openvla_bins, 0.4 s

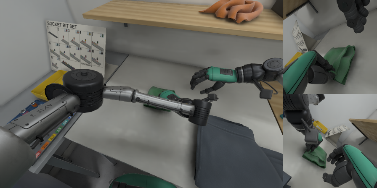R 249 -21 501, -35 48 80, -87 -48 -10, 34, tips 14 22 124, 21 71 126, 4 71 125, -12 72 122, -27 74 109. L 111 52 546, -11 45 88, 48 80 -35, 0, tips 14 -40 125, 22 -54 127, 2 -49 125, -12 -47 122, -28 -49 110. Base. Head 8 42. Camera 1286, -2 -65 -76

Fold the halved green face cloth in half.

128 128 128 128 128 128 90 128 128 128 128 128 128 128 128 128 128 128 128 128 128 128 133 127 125 128 128 128 0 128 128 128 128 128 128 128 128 128 128 128 128 128 128 128 128 128 128 128 128
